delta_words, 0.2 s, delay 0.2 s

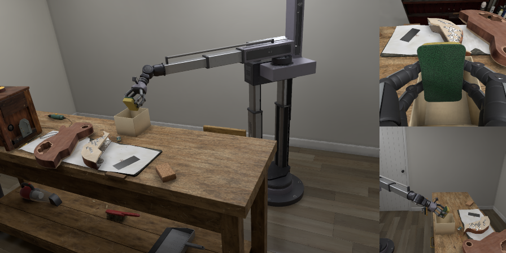R -401 614 1732, -37 53 -76, -90 0 44, 54, tips 18 -35 147, 18 34 147, -18 34 147, -18 -34 147. Camera 785, -4 42 91, 100 10 0

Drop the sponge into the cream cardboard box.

R left 10 down 36 away 6 tipaway 9 tipright 5 close 15t500504499i500496500m500497500r500505500
